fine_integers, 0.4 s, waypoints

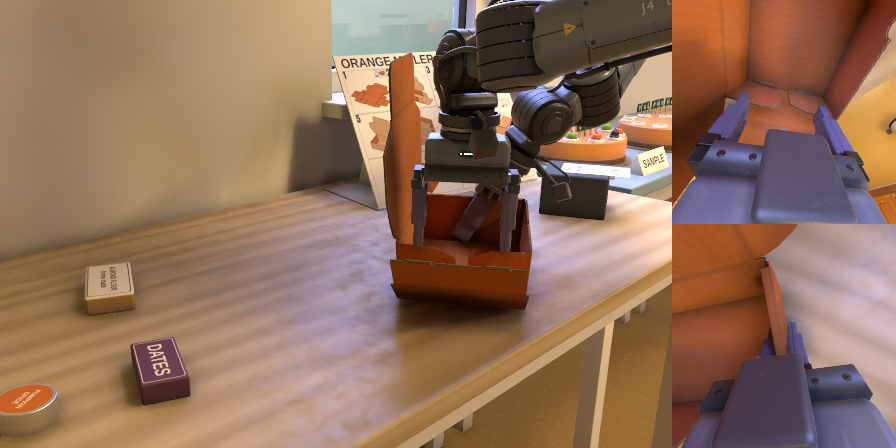R 351 -85 802, 49 -5 -87, -10 -99 -1, 14. L 365 146 866, 1 0 -100, -100 4 -1, 92. Base. Camera 404 945 1133, 14 -94 -30, -99 -14 0
35147,-8520,80189,30145,-1575,7938,1407,36497,14631,86620,-21693,22634,-102,9231,0,0,0

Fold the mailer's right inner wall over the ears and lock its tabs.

34261,-8650,78426,29914,-1465,8619,1093,35661,15832,90990,-24033,20180,-1134,4998,-10,6,-2
